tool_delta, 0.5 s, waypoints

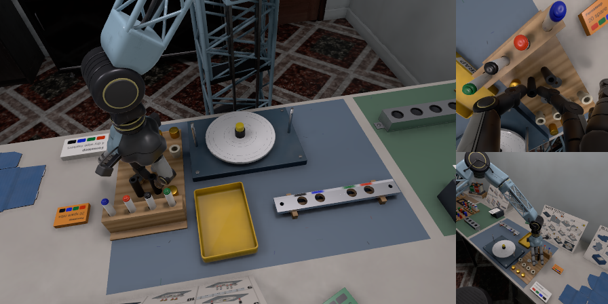R -209 555 396, -3 100 2, -85 -4 52, 17, tips 0 -22 176, 30 124 157, 0 19 178, -30 124 157. Base. Camera 620, -4 77 64, 100 6 0

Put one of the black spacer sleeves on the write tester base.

R490495469500500500483t500509497i500486512m500488495r500486512 B500500500
